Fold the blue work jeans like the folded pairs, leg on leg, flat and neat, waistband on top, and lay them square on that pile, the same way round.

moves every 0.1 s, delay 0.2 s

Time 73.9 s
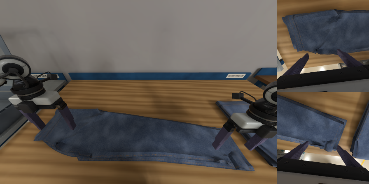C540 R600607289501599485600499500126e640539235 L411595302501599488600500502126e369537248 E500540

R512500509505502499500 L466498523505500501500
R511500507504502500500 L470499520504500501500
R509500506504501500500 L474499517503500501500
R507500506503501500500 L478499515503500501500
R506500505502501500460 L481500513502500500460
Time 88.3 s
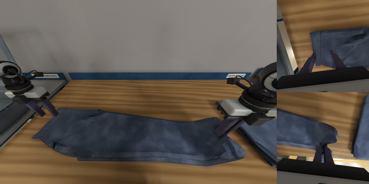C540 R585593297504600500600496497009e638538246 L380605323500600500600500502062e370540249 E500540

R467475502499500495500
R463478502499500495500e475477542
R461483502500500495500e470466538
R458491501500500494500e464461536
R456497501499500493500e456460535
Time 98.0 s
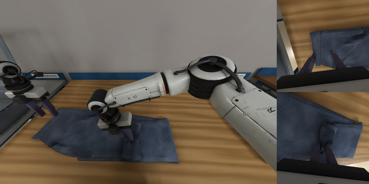C540 R490618300528596499596472497022e543529299 L380605323500600500600500502062e370540249 E500540

hold
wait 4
R499500500500500501500
R495502500500500503500
R491503501500500506500
R489503501501500508500
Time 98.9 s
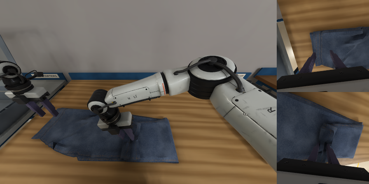C540 R490618300527596499596473497030e543529299 L380605323500600500600500502062e370540249 E500540

R488503500501500508500
R487502500500500507500
R486501501500500507500
R486501501500500508500
R486501500500500508500
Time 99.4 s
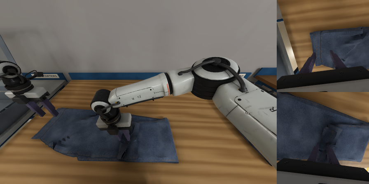C540 R484619300515599500599485497030e546530300 L380605323500600500600500502062e370540249 E500540

R485501501501500507500
R483500501501500506500
R482500500500500506500
R482500501500500507500
R482500501500500507500
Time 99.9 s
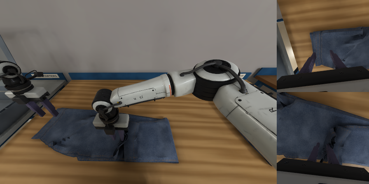C540 R475619300502600500600498497030e547532300 L380605323500600500600500502062e370540249 E500540

R482500501500500506500
R482500501501500506500
R484500501501500507500
R486499501500500507500
R487499501500500507500
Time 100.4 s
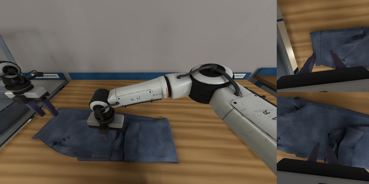C540 R466620301490599501599510496030e546535300 L380605323500600500600500502062e370540249 E500540

R489498501501500506500
R491496500501500505500
R492492500500500505500
R494491500500500504500
R496493500
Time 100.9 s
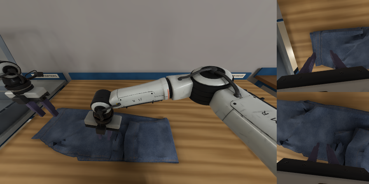C540 R459618301478598501597522497030e547536300 L380605323500600500600500502062e370540249 E500540

hold
hold
hold
R503490501
R505479502
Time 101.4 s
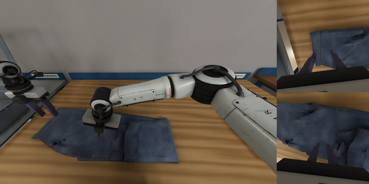C540 R457616301475597501597525497030e548535301 L380605323500600500600500502062e370540249 E500540

R508476503
R510478502
R513480502
R514481502
R517484502499500499500
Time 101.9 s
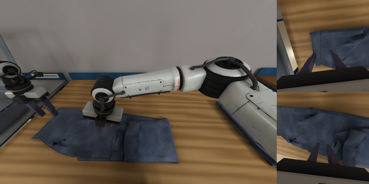C540 R461605302475597501597526497030e552530301 L380605323500600500600500502062e370540249 E500540

R519486501499500497500
R523488501500500495500
R527489501500500495500
R531489501499500495500
R535490500499500495500
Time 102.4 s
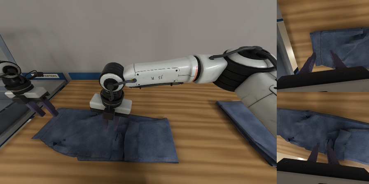C540 R472597303479598501598521497030e560525301 L380605323500600500600500502062e370540249 E500540

R539490500500500495500
R541492499500500495500e529489494
R544494499499500495500e531490492
R543496499499500495500
R527498499
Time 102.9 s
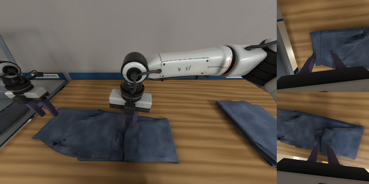C540 R492592303487599501599513497030e574520299 L380605323500600500600500502062e370540249 E500540

R509499499500500498500
hold
hold
hold
hold
